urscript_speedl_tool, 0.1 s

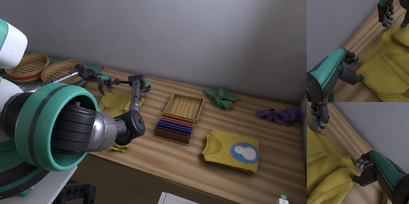R -98 812 1003, 2 100 5, 11 -6 99, 29, tips 15 25 124, 21 69 125, 4 70 125, -13 70 121, -28 72 109. L -289 809 1059, 3 100 5, -60 6 -80, 34, tips 15 -22 124, 21 -71 126, 4 -71 125, -12 -72 122, -27 -74 110. Base. Camera 1680, -2 65 76, 100 3 0

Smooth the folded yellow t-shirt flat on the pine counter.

speedl(in_tool([0.001, 0.003, 0.018, 0.00, 0.00, 0.00]), a=5) # right
rq_move(176) # right
set_thumb([0.000, 0.000, 0.000]) # right
set_index([0.000, 0.000, 0.000]) # right
set_middle([0.000, 0.000, 0.000]) # right
set_ring([0.000, 0.000, 0.000]) # right
set_little([0.000, 0.000, 0.000]) # right
speedl(in_tool([-0.006, -0.003, 0.008, 0.00, 0.00, 0.00]), a=5) # left
rq_move(165) # left
set_thumb([0.000, 0.000, 0.000]) # left
set_index([0.000, 0.000, 0.000]) # left
set_middle([0.000, 0.000, 0.000]) # left
set_ring([0.000, 0.000, 0.000]) # left
set_little([0.000, 0.000, 0.000]) # left
set_base([0.000, 0.000, 0.00])
